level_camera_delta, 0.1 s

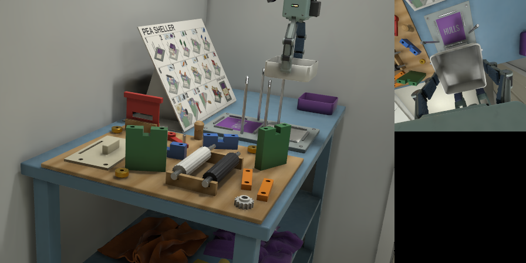R 260 206 1246, 0 100 0, 41 0 91, 115. Base. Camera 1262, 2 31 95, 100 -6 0

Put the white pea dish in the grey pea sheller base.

R495551496500500501490
